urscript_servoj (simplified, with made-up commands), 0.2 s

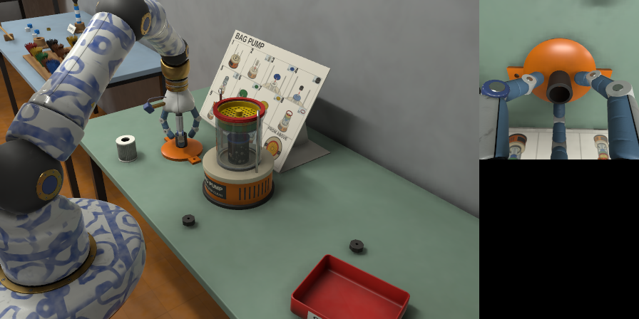R joints -37 54 15 73 -15 55 -14, 463 410 47, 0 0 -100, 37 93 0, 47, tips 0 -32 147, 27 16 147, -27 16 146. Torso joints 465. Base. Camera 85 -644 665, 40 75 -53, 88 -47 0
servoj([-0.6450, 0.9414, 0.2625, 1.2708, -0.2654, 0.9620, -0.2370])
rq_move(171)
set_thumb([0.000, -0.032, 0.147])
set_index([0.027, 0.016, 0.147])
set_middle([-0.027, 0.016, 0.146])
set_torso([0.465])
set_base([0.000, 0.000, 0.0000])

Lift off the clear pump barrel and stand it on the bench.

servoj([-0.6439, 0.9287, 0.2648, 1.2694, -0.2628, 0.9757, -0.2387])
rq_move(169)
set_thumb([0.000, -0.032, 0.146])
set_index([0.028, 0.016, 0.147])
set_base([0.000, 0.000, 0.0001])
